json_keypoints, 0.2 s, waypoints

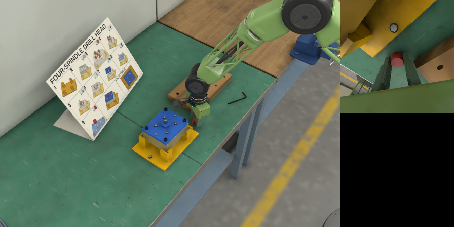R 902 77 6, 0 0 -100, 77 -63 0, 29. Base. Camera 586 1025 1202, 27 -60 -75, -91 -42 0
{"arm": {"points": [902.1, 76.7, 126.5, 883.4, 92.2, 6.5, 921.0, 61.3, 6.5]}, "base": [0.0, 0.0, 0.000]}

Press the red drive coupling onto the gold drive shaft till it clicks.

{"arm": {"points": [902.1, 76.7, 133.5, 887.3, 88.9, 13.5, 917.1, 64.5, 13.5]}, "base": [0.2, 0.5, 0.000]}
